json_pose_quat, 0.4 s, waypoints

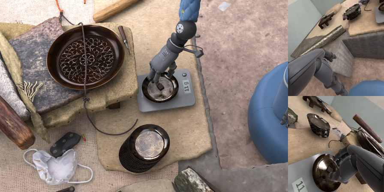R 442 -498 92, 5 -2 -100, 95 -30 5, 38, tips 17 20 124, 26 74 124, 6 74 124, -13 40 66. L 285 -43 111, -7 0 -100, -100 0 7, 96, tips 17 13 122, 29 -106 123, 6 -107 125, -18 -107 121. Camera 1073 64 1420, -34 -37 -86, -63 77 -8
{"right": {"position": [0.442, -0.498, 0.092], "rotation": [0.023, 0.807, 0.589, 0.013], "gripper": 0.038, "thumb": [0.017, 0.020, 0.124], "index": [0.026, 0.074, 0.124], "middle": [0.006, 0.074, 0.124], "ring": [-0.013, 0.040, 0.066]}, "left": {"position": [0.285, -0.043, 0.111], "rotation": [0.026, 0.707, -0.706, -0.026], "gripper": 0.096, "thumb": [0.017, 0.013, 0.122], "index": [0.029, -0.106, 0.123], "middle": [0.006, -0.107, 0.125], "ring": [-0.018, -0.107, 0.121]}}

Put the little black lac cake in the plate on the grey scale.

{"right": {"position": [0.418, -0.473, 0.146], "rotation": [0.081, 0.804, 0.587, 0.057], "gripper": 0.039, "thumb": [0.017, 0.019, 0.124], "middle": [0.006, 0.075, 0.125], "ring": [-0.013, 0.040, 0.067]}, "left": {"position": [0.285, -0.043, 0.110]}}
